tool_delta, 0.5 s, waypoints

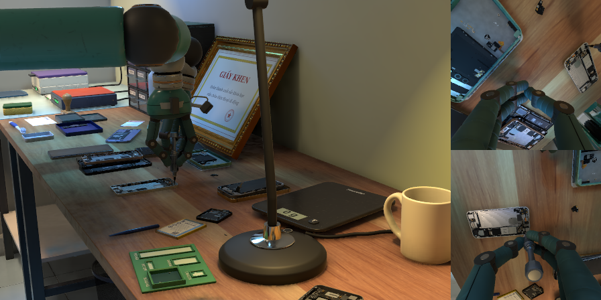R -118 329 1234, 1 100 0, 92 0 38, 3, tips 0 -9 145, 12 9 146, -12 13 145. L -137 353 1381, -20 95 -23, -34 -29 -90, 0, tips 0 6 145, 12 -4 146, -12 -3 146. Base. Camera 391, -1 25 97, 100 2 0

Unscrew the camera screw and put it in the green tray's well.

R499500502500500458497t500521489i500490496m500478489 L500500500499500500500t500498499i500502499m500502500 B499500500
